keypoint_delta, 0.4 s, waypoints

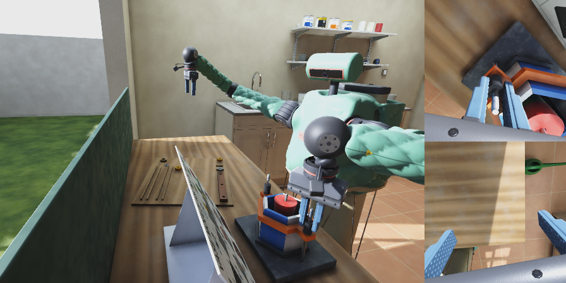R -125 169 1402, 0 100 0, -38 0 92, 110. L 237 346 451, 0 100 0, -76 0 65, 19. Camera 1344, 1 32 95, 100 -3 0

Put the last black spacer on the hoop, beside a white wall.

R500500500 L500500501492500506508500493
